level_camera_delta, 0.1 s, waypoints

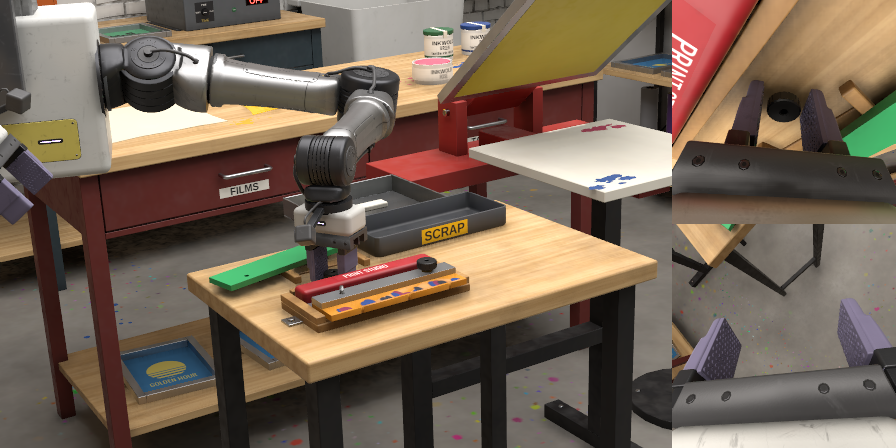R -435 410 1430, 63 77 5, -2 9 -100, 94. L -38 594 1559, 0 100 0, -87 0 50, 37. Camera 608, -2 32 95, 100 6 0

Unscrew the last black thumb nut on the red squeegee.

R500500500500500500500 L500485500500499500500
